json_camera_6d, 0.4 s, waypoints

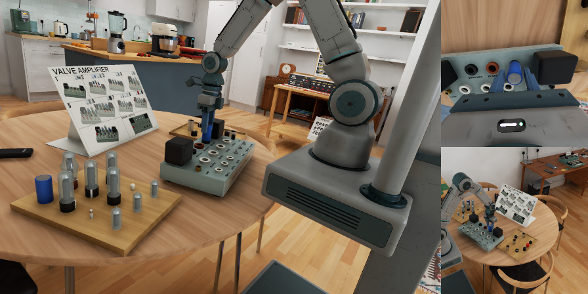R -48 -69 964, -13 93 35, 34 -29 89, 41. Base. Camera 1128, 13 -93 -35
{"arm": {"position": [-0.048, -0.069, 0.964], "rotation": [-0.932, -0.236, 0.277, 0.339, -0.292, 0.894], "gripper": 0.041}, "base": [0.000, 0.000, 0.000]}

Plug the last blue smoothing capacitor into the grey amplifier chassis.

{"arm": {"position": [-0.049, -0.102, 0.943], "rotation": [-0.935, -0.226, 0.272, 0.331, -0.292, 0.897], "gripper": 0.041}, "base": [0.000, 0.000, 0.000]}
